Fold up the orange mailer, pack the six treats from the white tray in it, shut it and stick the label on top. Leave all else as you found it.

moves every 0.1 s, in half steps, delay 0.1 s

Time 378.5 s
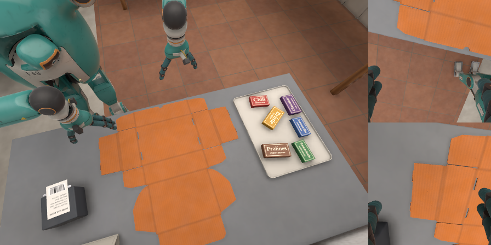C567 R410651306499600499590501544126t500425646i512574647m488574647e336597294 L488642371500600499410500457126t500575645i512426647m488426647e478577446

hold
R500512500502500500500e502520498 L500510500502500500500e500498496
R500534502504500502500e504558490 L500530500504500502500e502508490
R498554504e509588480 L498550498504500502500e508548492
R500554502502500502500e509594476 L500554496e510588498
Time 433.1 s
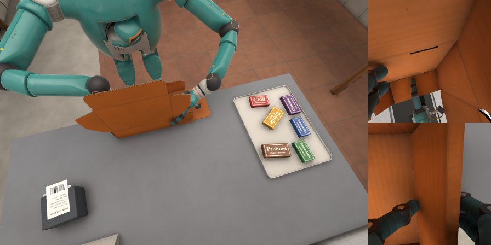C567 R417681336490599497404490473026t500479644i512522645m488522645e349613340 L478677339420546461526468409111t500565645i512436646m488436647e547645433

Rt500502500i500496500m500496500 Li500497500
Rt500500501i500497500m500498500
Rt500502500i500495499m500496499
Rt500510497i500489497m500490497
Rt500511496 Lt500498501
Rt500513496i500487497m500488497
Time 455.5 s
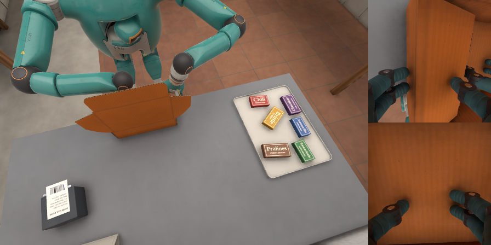C567 R441684345500600499404499474054t500463646i512535647m488535647e367616339 L475671351468594491409466476055t500537646i512465647m488465647e546624409

L498514498505500480500t500494499i500505500m500505499
L500520498507500478500
Rt500502500 L502520500505500480500t500495500i500504500m500504500
L502522500505500484500
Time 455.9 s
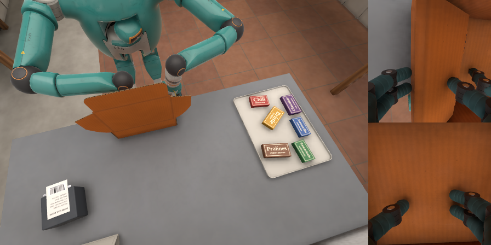C567 R441684345500600499404499474054t500463646i512535647m488535647e367616339 L475673351480598494405479475046t500532645i512469647m488469646e543623405

L504522500505500486500t500495500i500504499m500504500
Ri500501500 L506520500505500484500i500504499m500504499
L504518500505500482500t500496500m500504500
L504518498505500480500t500496500i500503500m500504500
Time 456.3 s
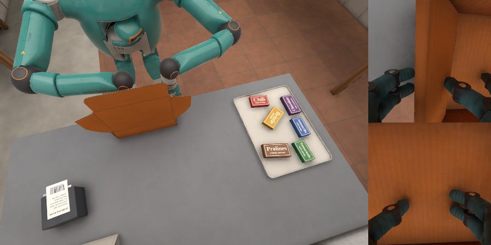C567 R441684345499600499404499474054t500464646i512535647m488535647e367616339 L476677351491600497404490475037t500528645i512473646m488473646e540623401

L504518500505500480500i500503500
Rt500503500m500497500 L504516500505500482500t500496500i500503500m500503500
L504514500505500484500t500496500i500503500m500503500
Ri500501500 L502510498505498486500t500502501i500499501m500498501
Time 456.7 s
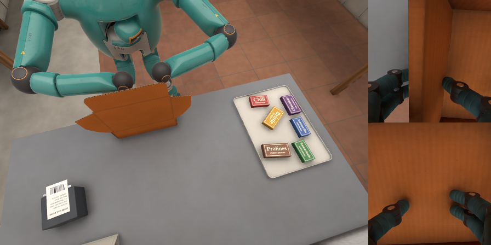C567 R441684345500600499404499474054t500464646i512535647m488535647e367616339 L477680352504600501403504475031t500524645i512476646m488477646e535623396

L502508498505498488500
L502506500502500492500t500503501
hold
Lt500501500
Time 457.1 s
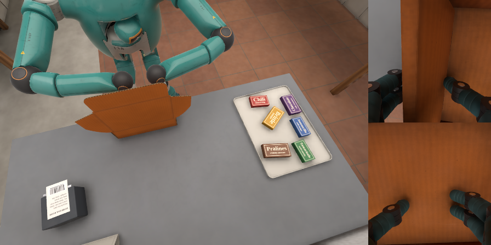C567 R441684345500600499404500474054t500464646i512535646m488535646e367616339 L477681352511599503404512474035t500527646i512475647m488475647e532623393

hold
Lt500499500i500504500m500505500
Lt500499500i500505500
Li500505500m500506500
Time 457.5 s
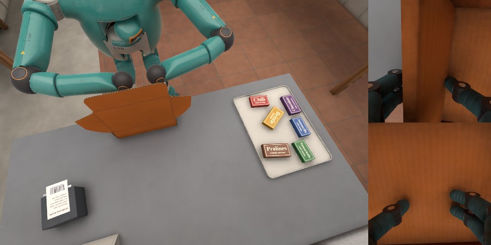C567 R441684345500600499404500474054t500464646i512535646m488535646e367616339 L477681352511599503404512474034t500528646i512477647m488477647e532623393

Li500505500m500506500
Li500505500m500506500
Li500505500m500501500
Rm500496501 Li500501499m500502499
Lt500487496i500508497m500510496
